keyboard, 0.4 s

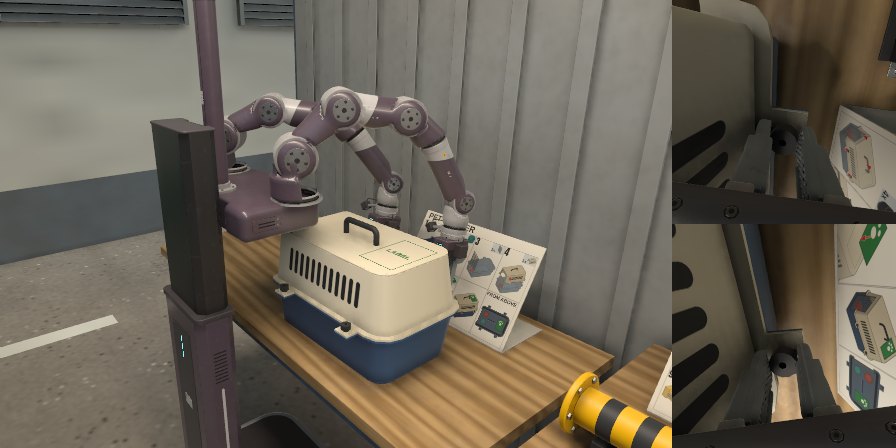R 290 614 1261, -15 98 -13, 75 20 63, 25. L 127 616 1464, -17 98 -12, 84 21 50, 25. Base. Camera 780, 0 33 94, 100 0 0

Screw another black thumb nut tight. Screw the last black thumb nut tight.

R> d1 k7 e43 l5 x10 L> r1 k8 e43 l6 x10
